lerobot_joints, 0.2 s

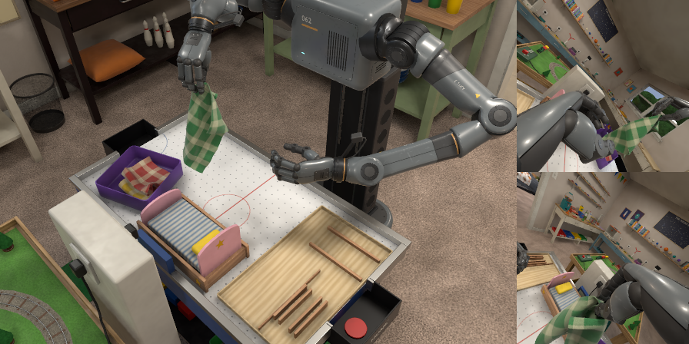R joints 68 82 -48 138 68 -63 56, 522 -95 395, 18 9 -98, 89 42 20, 0, tips 15 37 124, 24 51 125, 6 49 126, -13 47 121. L joints -11 69 -26 125 7 21 131, 459 133 265, -1 -100 0, -100 1 -1, 30, tips 17 -24 123, 26 -70 124, 6 -70 124, -15 -70 121. Torso joints 630. Base. Camera 1137 750 1070, -50 -52 -69, -70 72 -4
{"right_j1.pos": 68.3, "right_j2.pos": 81.8, "right_j3.pos": -48.1, "right_j4.pos": 137.8, "right_j5.pos": 67.8, "right_j6.pos": -63.4, "right_j7.pos": 55.6, "right_grip.pos": 0, "right_thumb_x.pos": 15.3, "right_thumb_y.pos": 37.4, "right_thumb_z.pos": 124.2, "right_index_x.pos": 23.9, "right_index_y.pos": 51.5, "right_index_z.pos": 125.2, "right_middle_x.pos": 5.6, "right_middle_y.pos": 49.5, "right_middle_z.pos": 125.6, "right_ring_x.pos": -12.6, "right_ring_y.pos": 47.3, "right_ring_z.pos": 121.3, "left_j1.pos": -11.1, "left_j2.pos": 68.7, "left_j3.pos": -25.5, "left_j4.pos": 124.5, "left_j5.pos": 7.5, "left_j6.pos": 20.8, "left_j7.pos": 131.2, "left_grip.pos": 31, "left_thumb_x.pos": 16.9, "left_thumb_y.pos": -23.5, "left_thumb_z.pos": 123.5, "left_index_x.pos": 25.6, "left_index_y.pos": -70.1, "left_index_z.pos": 124.3, "left_middle_x.pos": 5.6, "left_middle_y.pos": -70.3, "left_middle_z.pos": 124.3, "left_ring_x.pos": -14.7, "left_ring_y.pos": -70.1, "left_ring_z.pos": 121.1, "t1.pos": 630.5, "forward.pos": 0.0, "left.pos": 0.0, "turn_left.pos": 0.0}

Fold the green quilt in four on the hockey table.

{"right_j1.pos": 68.3, "right_j2.pos": 81.8, "right_j3.pos": -48.1, "right_j4.pos": 137.8, "right_j5.pos": 67.8, "right_j6.pos": -63.4, "right_j7.pos": 55.6, "right_grip.pos": 0, "right_thumb_x.pos": 20.2, "right_thumb_y.pos": 64.5, "right_thumb_z.pos": 112.9, "right_index_x.pos": 22.9, "right_index_y.pos": 34.2, "right_index_z.pos": 117.5, "right_middle_x.pos": 5.6, "right_middle_y.pos": 40.2, "right_middle_z.pos": 120.8, "right_ring_x.pos": -12.2, "right_ring_y.pos": 48.1, "right_ring_z.pos": 121.3, "left_j1.pos": -11.1, "left_j2.pos": 68.7, "left_j3.pos": -25.5, "left_j4.pos": 124.5, "left_j5.pos": 7.5, "left_j6.pos": 20.8, "left_j7.pos": 131.2, "left_grip.pos": 32, "left_thumb_x.pos": 17.0, "left_thumb_y.pos": -22.9, "left_thumb_z.pos": 123.5, "left_index_x.pos": 25.4, "left_index_y.pos": -70.2, "left_index_z.pos": 124.3, "left_middle_x.pos": 5.6, "left_middle_y.pos": -70.3, "left_middle_z.pos": 124.3, "left_ring_x.pos": -14.4, "left_ring_y.pos": -70.2, "left_ring_z.pos": 121.1, "t1.pos": 630.5, "forward.pos": -0.3, "left.pos": 0.0, "turn_left.pos": 0.0}
